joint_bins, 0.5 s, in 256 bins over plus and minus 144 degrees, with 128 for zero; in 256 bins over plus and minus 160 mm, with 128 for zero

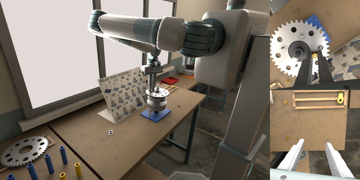R joints 98 66 -95 134 -86 89 -112, 435 -318 297, 0 1 -100, 0 -100 -1, 56. L joints 99 25 -118 132 80 -66 -89, 415 87 183, 0 0 -100, 27 96 0, 13. Torso joints 869. Base. Camera -228 752 579, 71 -58 -40, -63 -78 1

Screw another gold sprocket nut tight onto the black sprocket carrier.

128 128 128 128 128 128 128 112 131 126 125 128 129 132 75 0 128 128 128 128
